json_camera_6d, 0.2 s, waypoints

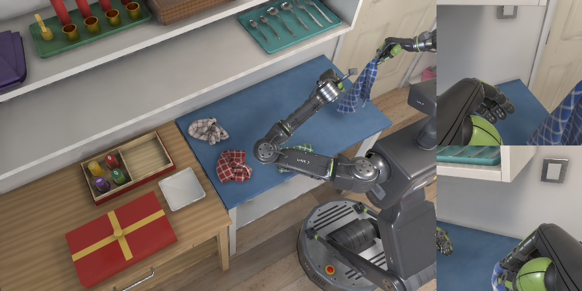R 628 -332 1412, -54 65 54, -49 -76 43, 0, tips 16 42 125, 22 53 126, 4 47 126, -12 47 122, -28 49 109. L 483 -244 1427, 65 18 74, 32 82 -48, 45, tips 15 -16 124, 21 -77 125, 4 -77 125, -12 -77 121, -28 -80 109. Base. Camera 2206, -4 -54 -84
{"right": {"position": [0.628, -0.332, 1.412], "rotation": [-0.688, 0.036, -0.725, -0.490, -0.760, 0.427], "gripper": 0.000, "thumb": [0.016, 0.042, 0.125], "index": [0.022, 0.053, 0.126], "middle": [0.004, 0.047, 0.126], "ring": [-0.012, 0.047, 0.122], "little": [-0.028, 0.049, 0.109]}, "left": {"position": [0.483, -0.244, 1.427], "rotation": [0.688, -0.547, -0.478, 0.317, 0.818, -0.480], "gripper": 0.045, "thumb": [0.015, -0.016, 0.124], "index": [0.021, -0.077, 0.125], "middle": [0.004, -0.077, 0.125], "ring": [-0.012, -0.077, 0.121], "little": [-0.028, -0.080, 0.109]}, "base": [0.000, 0.000, 0.000]}

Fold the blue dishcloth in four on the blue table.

{"right": {"position": [0.617, -0.346, 1.377], "rotation": [-0.785, 0.203, -0.585, -0.492, -0.779, 0.389], "gripper": 0.000, "thumb": [0.016, 0.059, 0.119], "index": [0.020, 0.042, 0.122], "middle": [0.005, 0.043, 0.124], "ring": [-0.012, 0.048, 0.122], "little": [-0.028, 0.050, 0.109]}, "left": {"position": [0.472, -0.205, 1.454], "rotation": [0.471, -0.594, -0.652, 0.320, 0.804, -0.501], "gripper": 0.045, "thumb": [0.015, -0.017, 0.124], "index": [0.021, -0.077, 0.125], "middle": [0.004, -0.077, 0.125], "ring": [-0.012, -0.078, 0.122], "little": [-0.028, -0.080, 0.109]}, "base": [0.000, 0.000, 0.000]}
